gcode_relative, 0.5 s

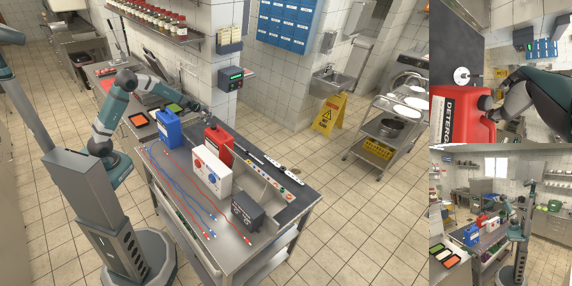R 597 -355 308, 5 -56 -83, 100 8 0, 40, tips 15 9 124, 15 84 125, 6 44 74. Base. Camera -549 -802 1138, 72 26 -64, 34 -94 1

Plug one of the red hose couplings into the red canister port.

G91 G1 X2.1 Y-15.3 Z-22.0 A0.0 B0.0 C-0.8 S30.9
M100 (thumb) -0.1 3.8 0.1
M100 (index) 0.0 -3.6 0.0
